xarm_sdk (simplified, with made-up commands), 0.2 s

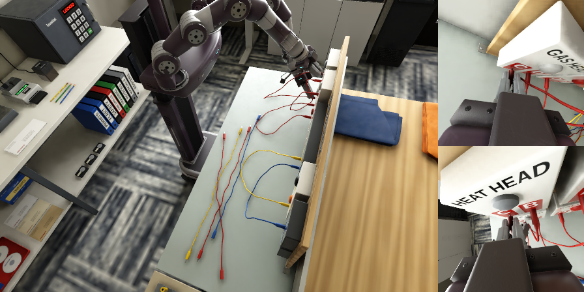R 601 118 235, 63 22 -74, 1 -96 -28, 11. L 600 126 79, 62 -33 -71, 1 -90 43, 11. Base. Camera 602 -826 1031, -29 47 -84, 92 37 -12
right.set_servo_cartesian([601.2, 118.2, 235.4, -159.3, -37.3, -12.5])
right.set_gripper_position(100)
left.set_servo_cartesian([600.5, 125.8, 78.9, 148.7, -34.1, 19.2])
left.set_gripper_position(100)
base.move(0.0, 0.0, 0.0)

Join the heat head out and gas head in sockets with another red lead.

right.set_servo_cartesian([617.6, 117.6, 235.4, -159.1, -38.4, -13.4])
right.set_gripper_position(0)
left.set_servo_cartesian([618.0, 125.8, 81.2, 147.9, -35.5, 20.2])
left.set_gripper_position(0)
